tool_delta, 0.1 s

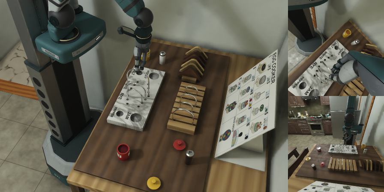R -29 885 976, -19 80 -57, 25 60 76, 3, tips 16 36 124, 21 54 125, 4 55 125. Base. Camera 1066, 0 73 68, 100 0 0

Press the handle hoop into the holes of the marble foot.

R500499501500499499498t500502500i500499500m500499500 B500500500
